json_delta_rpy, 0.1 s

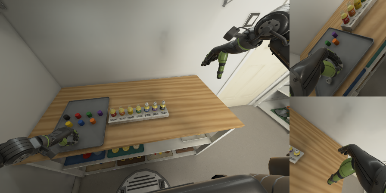R 468 -391 1120, 0 0 -100, 100 0 0, 96, tips 15 -12 123, 21 106 124, 4 106 125, -13 107 122, -28 104 102. L 356 343 811, 0 0 -100, -94 34 0, 4, tips 15 -38 123, 24 -57 125, 7 -57 125, -10 -40 61, -21 -40 56. Base. Camera 101 -12 1360, 70 -11 -71, -15 -99 0

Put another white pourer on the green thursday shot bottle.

{"left": {"position": {"x": 3.6, "y": -8.6, "z": 6.0}, "grip": 0.00, "middle": {"middle_x": -0.6, "middle_y": 0.9, "middle_z": -0.2}, "ring": {"ring_x": 0.1, "ring_y": 0.2, "ring_z": -2.6}, "little": {"little_x": -0.5, "little_y": 0.2, "little_z": -1.5}}}
